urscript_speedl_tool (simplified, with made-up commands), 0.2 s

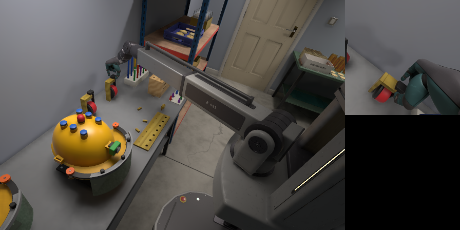R -247 624 1010, 0 100 1, -93 0 37, 17, tips 15 22 122, 15 73 123, 6 36 87, -8 31 78, -18 32 71. Base. Camera 782, 12 65 75, 98 -18 0

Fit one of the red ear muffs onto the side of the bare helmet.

speedl(in_tool([-0.001, -0.001, 0.016, 0.00, 0.00, 0.00]), a=5)
rq_move(207)
set_thumb([0.000, 0.000, 0.000])
set_index([0.000, 0.000, 0.000])
set_middle([0.000, 0.000, 0.000])
set_ring([0.000, 0.000, 0.000])
set_little([0.000, 0.000, 0.000])
set_base([0.000, 0.000, 0.00])
